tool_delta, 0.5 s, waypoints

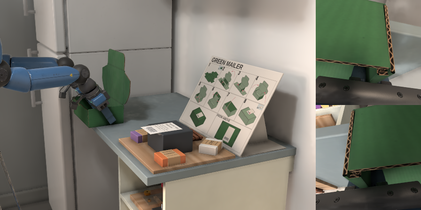R -189 485 1538, 47 86 20, -45 4 89, 15. L -286 483 1738, 47 84 26, -44 -3 90, 15. Base. Camera 1350, 0 27 96, 100 0 0

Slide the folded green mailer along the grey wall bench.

R504497507500500500495 L508501512499500501496 B500500500
